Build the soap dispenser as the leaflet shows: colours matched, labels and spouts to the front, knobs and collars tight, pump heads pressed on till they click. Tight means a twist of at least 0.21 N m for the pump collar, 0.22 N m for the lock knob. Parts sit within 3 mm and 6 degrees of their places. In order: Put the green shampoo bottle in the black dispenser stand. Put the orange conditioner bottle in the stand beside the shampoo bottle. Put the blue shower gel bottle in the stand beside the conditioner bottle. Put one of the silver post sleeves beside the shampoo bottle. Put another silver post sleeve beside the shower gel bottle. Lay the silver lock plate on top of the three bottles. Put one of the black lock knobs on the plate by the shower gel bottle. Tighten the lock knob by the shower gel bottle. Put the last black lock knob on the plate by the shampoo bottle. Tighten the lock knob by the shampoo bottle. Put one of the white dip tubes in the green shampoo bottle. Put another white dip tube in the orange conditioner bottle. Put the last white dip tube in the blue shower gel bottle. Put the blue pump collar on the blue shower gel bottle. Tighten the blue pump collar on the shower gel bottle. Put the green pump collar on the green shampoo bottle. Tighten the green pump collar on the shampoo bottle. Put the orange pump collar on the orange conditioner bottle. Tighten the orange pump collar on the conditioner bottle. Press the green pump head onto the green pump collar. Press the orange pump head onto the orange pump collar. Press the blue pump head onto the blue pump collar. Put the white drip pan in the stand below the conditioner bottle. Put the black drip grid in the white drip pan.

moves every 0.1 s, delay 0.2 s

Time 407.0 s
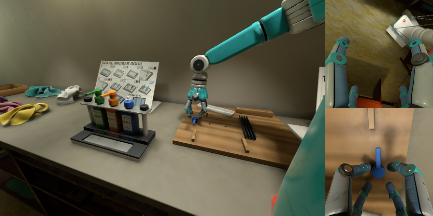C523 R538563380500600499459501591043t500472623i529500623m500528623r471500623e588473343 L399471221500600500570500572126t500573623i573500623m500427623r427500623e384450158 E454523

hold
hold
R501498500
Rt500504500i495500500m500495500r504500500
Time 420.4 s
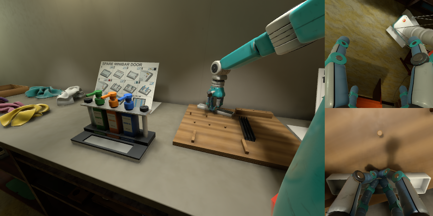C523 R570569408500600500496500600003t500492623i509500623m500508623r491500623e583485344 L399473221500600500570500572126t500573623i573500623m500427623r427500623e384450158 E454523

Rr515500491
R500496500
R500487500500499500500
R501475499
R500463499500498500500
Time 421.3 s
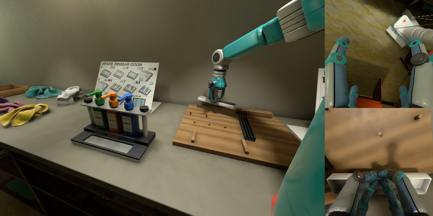C523 R569554408500600500493500600002t500492623i508500622m500508623r492500622e588476343 L399473221500600500570500572126t500573623i573500623m500427623r427500623e384450158 E454523

R472463481500497499500
R465473477500497500500e503483496
R461482474e500487498
R459487472500498500500
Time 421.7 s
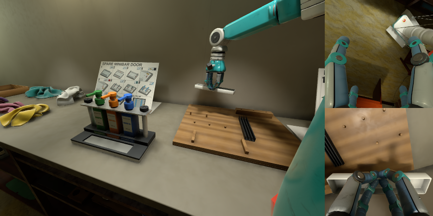C523 R561536402501600501489499599002t500492623i508500622m500508623r492500622e593465340 L399473221500600500570500572126t500573623i573500623m500427623r427500623e384450158 E454523

R459490472500497500500
R458491472500497500500
R458492472500498500500
R457492472500498500500
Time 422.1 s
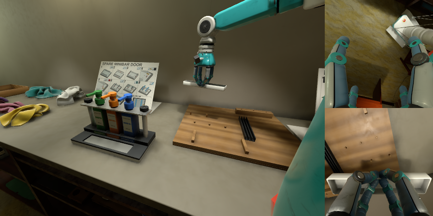C523 R545531392501600501486499599002t500492623i508500622m500508623r492500622e592461339 L399473221500600500570500572126t500573623i573500623m500427623r427500623e384450158 E454523

R457492472500497500500
R458491472500497500500
R458491472500497500500
R458491472e474501509
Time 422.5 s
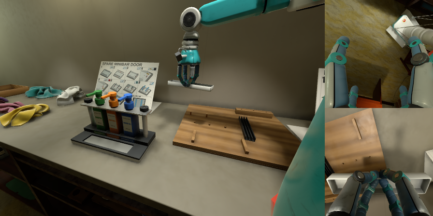C523 R524527379501600502481498598002t500492623i508500622m500508623r492500622e586462343 L399473221500600500570500572126t500573623i573500623m500427623r427500623e384450158 E454523

R458492472500498500500
R458491472500497500500
R458491472500497500500
R459491472501497500500
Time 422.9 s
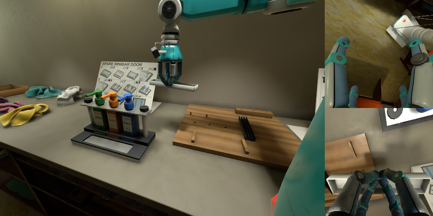C523 R505525367501600502478498597002t500492623i508500622m500508623r492500622e574464347 L399473221500600500570500572126t500573623i573500623m500427623r427500623e384450158 E454523

R458492472
R458491471500498500500
R458491471500497500500e459499499
R458491472500497501500e457497496
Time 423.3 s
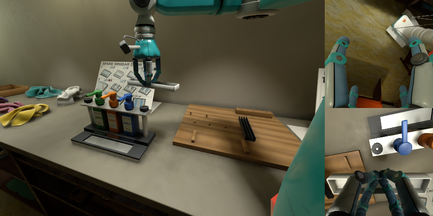C523 R486522355501600503474497597002t500492623i508500622m500508623r492500622e558466349 L399473221500600500570500572126t500573623i573500623m500427623r427500623e384450158 E454523

R458492472500497501500
R459494471500497500500
R459496472501498500500
R461507473501498500500
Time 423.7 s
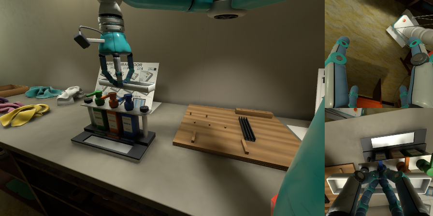C523 R468519342501600503470498595002t500492623i508500622m500508623r492500622e539466348 L399473221500600500570500572126t500573623i573500623m500427623r427500623e384451158 E454523

R464518476500497500500
R473531482500497500500
R483542488501498500500
R492547494501498500500i486499491m499484490r515499492e491522494
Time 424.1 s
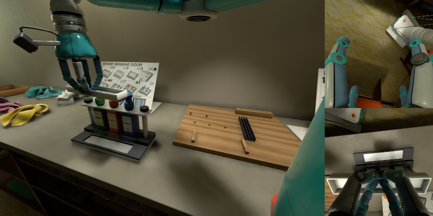C523 R450522331502600503466497594002t500492623i508500622m500508623r492500622e521469342 L399473221500600500570500572126t500573623i573500623m500427623r427500623e384451158 E454523

R498548498500497501500
R501548502500497501500
R503547507501498500500
R506542513501498500500
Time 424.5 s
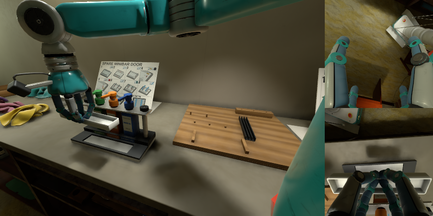C523 R445540328502600504463497593002t500492623i508500622m500508623r492500623e515479338 L399473221500600500570500572126t500573623i573500623m500427623r427500623e384450158 E454523

R508535518500498500500
R509522520500498500500i485499491m499484490r515499491
R508510518i485499491m499484490r515499491
R504502511i486499491m499484490r515499491
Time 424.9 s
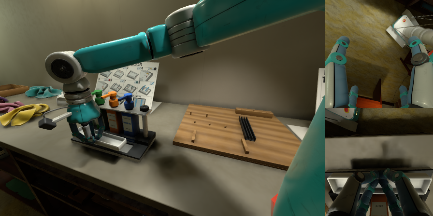C523 R447560332502600505460497592002t500492623i508500622m500508623r492500623e516489337 L399472221500600500570500572126t500573623i573500623m500427623r427500623e384450158 E454523

Ri486499491m499484490r515499491
R501498499i486499491m499484490r515499491
Ri486499491m499484490r515499491
Ri486499491m499484490r515499491
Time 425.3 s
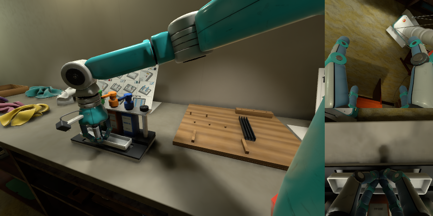C523 R449565339502600505458497591002t500492623i508500622m500508623r492500623e517491338 L399472221500600500570500572126t500573623i573500623m500427623r427500623e384450158 E454523

R501500500500499500500i486499491m499484490r515499491
R502502500500499499500i486499491m499484490r515499491
R502503500i486499491m499484490r515499491
R502503500i486499491m499484490r515499491
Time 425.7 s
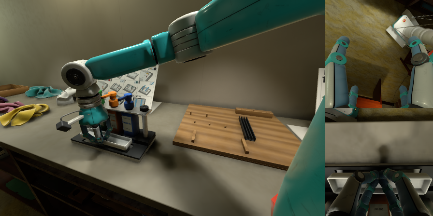C523 R449566339502600505458496591002t500492623i508500622m500508623r492500623e518491338 L399472221500600500570500572126t500573623i573500623m500427623r427500623e384450158 E454523

R501504499i486499491m499484490r515499491
R500504499i486499491m498484490r515499491
R500503500i486499491m498484490r515499491
R501498499i486499492m498484491r515499491
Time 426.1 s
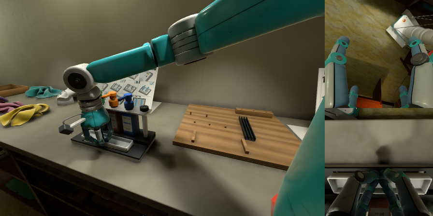C523 R450568339503600505458497591002t500492623i508500622m500508623r492500623e517492337 L399472221500600500570500572126t500573623i573500623m500427623r427500623e384450158 E454523

Ri486498492m498484491r515498491
R501499500i486498491m498484490r515498491
Ri485498491m498484490r515498491
Ri485498491m498484490r515498491
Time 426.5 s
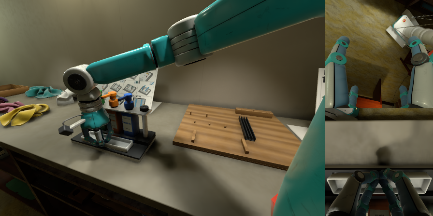C523 R450568339503600505458497591002t500492623i508500622m500508623r492500623e517493337 L399473221500600500570500572126t500573623i573500623m500427623r427500623e384450158 E454523

Ri485498491m498484490r515498491
R501497500i485498491m498484490r515498491
R501492500i485498491m498484490r515498491
R500488500i486498491m498484490r515498491
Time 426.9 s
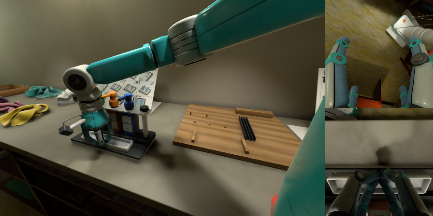C523 R450568339503600505458497591002t500492623i508500622m500508623r492500623e517493337 L399473221500600500570500572126t500573623i573500623m500427623r427500623e384450158 E454523

R500490499500500500500i486498491m498484490r515498491
Ri486498491m498484490r515498491
Ri486498491m498484490r515498491
Ri486498491m498484490r515498491
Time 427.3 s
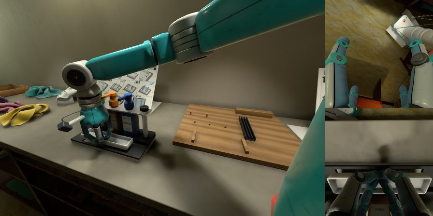C523 R450566339503600505458497591002t500492623i508500622m500508623r492500623e518491338 L399472221500600500570500572126t500573623i573500623m500427623r427500623e384450158 E454523

Ri486498491m498484490r515498491
R500497499i486498492m498484491r515498491
R499497498500500501500i486498492m498484491r515498491
Ri486498491m498484490r515498490
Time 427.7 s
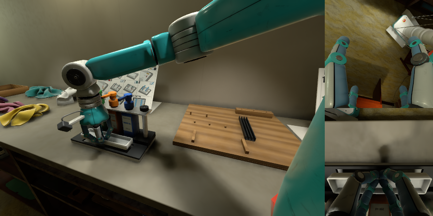C523 R450566339503600505458497591002t500492623i508500622m500508623r492500623e518491338 L399472221500600500570500572126t500573623i573500623m500427623r427500623e384450158 E454523

Ri486498491m498484490r515498491
Ri486498491m498484490r515498491
Ri486498492m498484490r515498491
Ri486498492m498484490r515498491
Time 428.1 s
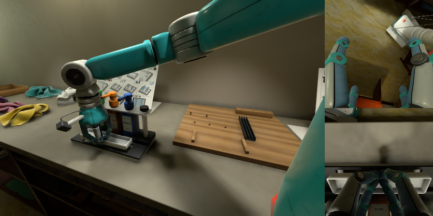C523 R449565338502600504458497591002t500492623i508500622m500508623r492500623e518491338 L399472221500600500570500572126t500573623i573500623m500427623r427500623e384450158 E454523

R501500501i486498492m498484490r515498491
R502503501i486498491m498484490r515498491
R502504501500501500500i486498491m498484490r515498491
R501503501i486498491m498484490r515498491
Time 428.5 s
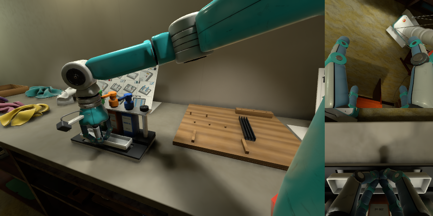C523 R450565338502600504458497591002t500492623i508500622m500508623r492500623e518491338 L399472221500600500570500572126t500573623i573500623m500427623r427500623e384450158 E454523

R500503500i486498492m498484490r515498491
R500504499i486498492m498484490r515498491
R501504499i486498492m498484490r515498491
R501503500i486498492m498484490r515498491
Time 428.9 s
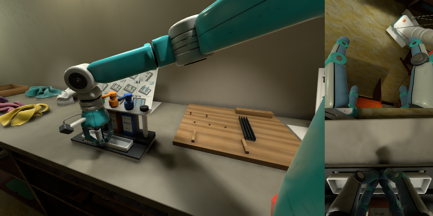C523 R450568339502600504459497591002t500492623i508500622m500508623r492500623e518493337 L399472221500600500570500572126t500573623i573500623m500427623r427500623e384450158 E454523

R501502500i486498492m498484490r515498491
R501498499i486498491m498484490r515498491
Ri486498491m498484490r515498491
Ri486498491m498484490r515498491
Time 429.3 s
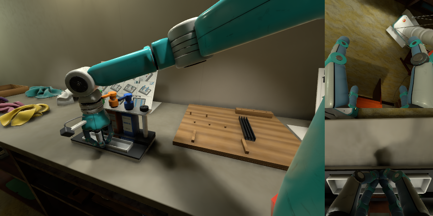C523 R450570339502600504459497591002t500492623i508500622m500508623r492500623e518494337 L399472221500600500570500572126t500573623i573500623m500427623r427500623e384450158 E454523

Ri486498492m498484490r515498491
Ri486498492m498484490r515498491
Ri486498492m498484490r515498491
R500499500t500509495i488498493m499486492r513498493
Rt500504498i495499497m499494497r506499497
Rt500499500i501500500m500501500r499500500
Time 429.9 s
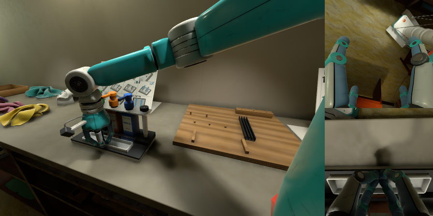C523 R450570339502600504459497591002t500492623i508500622m500508623r492500623e518494337 L399472221500600500570500572126t500573623i573500623m500427623r427500623e384450158 E454523

Rt500498500i502500500m500502500r498500500
Rt500497500i503500500m500503500r497500500
Rt500496500i504500500m500504500r496500500
Rt500489500i511500500m500512500r489500500
Rt500486500i512500500m500512500r489500500
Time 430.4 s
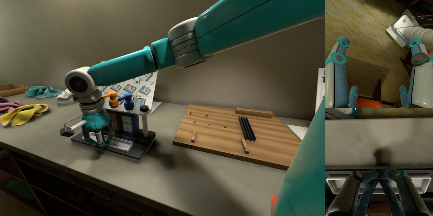C523 R450570339502600504459497591008t500490623i511500623m500511623r489500623e518494337 L399473221500600500570500572126t500573623i573500623m500427623r427500623e384450158 E454523

Rt500487500i509500501m500508500r492500500
hold
Rt500500501i503500501
Rt500503501i500500501
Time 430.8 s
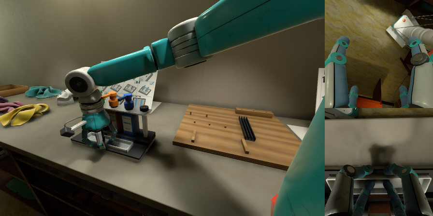C523 R450570339502600504459497591032t500476623i521500623m500521623r479500623e518494337 L399472221500600500570500572126t500573623i573500623m500427623r427500623e384450158 E454523

Ri499500500
Rt500502500i499500500
R501497499
R501495499
R501492500
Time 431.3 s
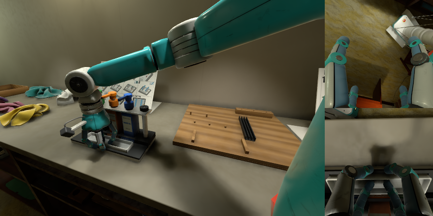C523 R450570339502600504458497591030t500478623i522500623m500521623r478500623e517494337 L399472221500600500570500572126t500573623i573500623m500427623r427500623e384450158 E454523

R500488500
R500486500
R501489500
hold
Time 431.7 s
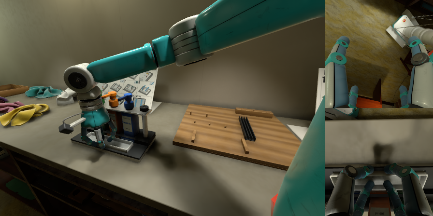C523 R450568339502600504458497591030t500478623i522500623m500521623r478500623e518493338 L399472221500600500570500572126t500573623i573500623m500427623r427500623e384450158 E454523

R500497499
hold
hold
hold
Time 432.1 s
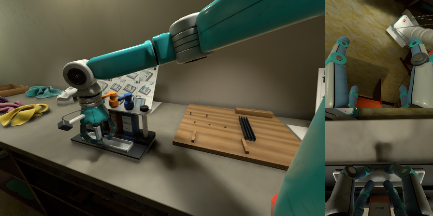C523 R450565339502600504458497591030t500478623i522500623m500521623r478500623e518491338 L399472221500600500570500572126t500573623i573500623m500427623r427500623e384450158 E454523

R498496487t500494500i506500500m500507500r493500500
R499494473t500486500i515500500m500515500r485500500
R511491463t500486500
R527490462501499500500
R543492472500494500500e530492516
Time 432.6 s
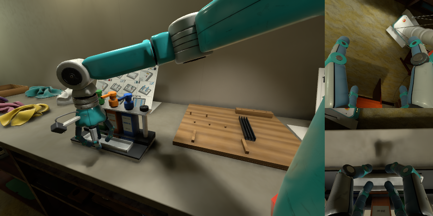C523 R449564333502600504458497591042t500472624i527500624m500527623r473500623e518491338 L399472221500600500570500572126t500573623i573500623m500427623r427500623e384450158 E454523

R553493484499489500500
R558495493499485499500
R560496499499483499500
R559496504499482499500
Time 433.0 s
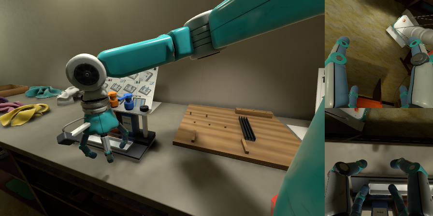C523 R463561322502600505453496588060t500463623i536500623m500536623r464500623e530488344 L399473221500600500570500572126t500573623i573500623m500427623r427500623e384450158 E454523

R559497507499482499500
R558497510499482499500
R557497513499482499500
R557497515499482499500e555474494
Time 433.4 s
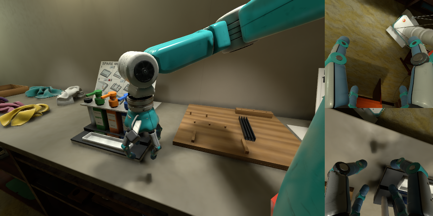C523 R492560322501600504430498571060t500463623i537500623m500536623r463500623e553484349 L399473221500600500570500572126t500573623i573500623m500427623r427500623e384450158 E454523

R557497517499482499500
R555496519499483499500
R555496521499483499500
R554497523499482499500
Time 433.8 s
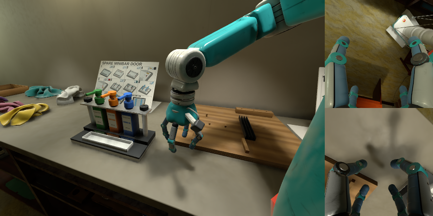C523 R517559329501600503413499549060t500463623i537500623m500536623r463500623e578473346 L399472221500600500570500572126t500573623i573500623m500427623r427500623e384450158 E454523

R553497524500482499500
R553496526500482500500
R552496527499481500500
R552497528499481499500
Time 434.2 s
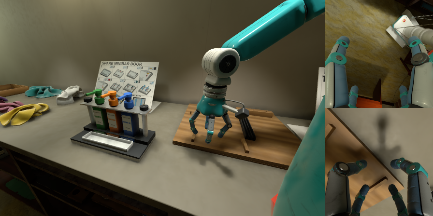C523 R540558339501600502403500525060t500463623i537500623m500536623r463500623e598461336 L399472221500600500570500572126t500573623i573500623m500427623r427500623e384450158 E454523

R551497529499482500500
R550497530499482500500
R550496530500482500500
R548496530500482500500
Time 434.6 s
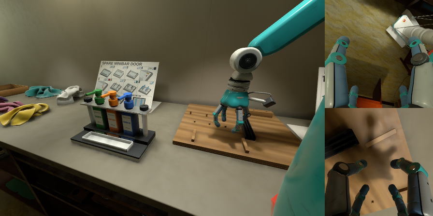C523 R563557351500600501400500498060t500463623i537500623m500536623r463500623e608452325 L399472221500600500570500572126t500573623i573500623m500427623r427500623e384450158 E454523

R546497529500482500500
R537497523500485500500
R526497516500490500500
R513498508500495500500
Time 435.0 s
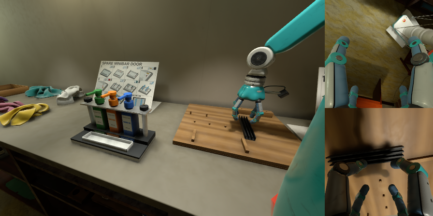C523 R582556363500600500403500475060t500463623i537500623m500536623r463500623e610450322 L399472221500600500570500572126t500573623i573500623m500427623r427500623e384450158 E454523

hold
hold
R500498500
R500500500
